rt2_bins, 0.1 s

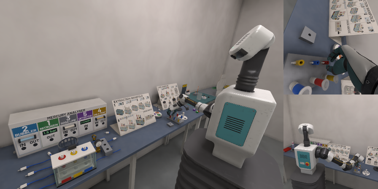R 511 -528 59, 27 -21 -94, 62 79 0, 17, tips 15 32 124, 23 63 125, 6 64 125, -10 41 66, -21 39 60. Base. Camera -6 647 685, 59 -74 -33, -77 -64 7

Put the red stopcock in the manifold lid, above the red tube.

0 128 128 124 128 128 128 232 128 129 128 128 126 128 128 126 128 128 128 128 128 128 128 128 128 128
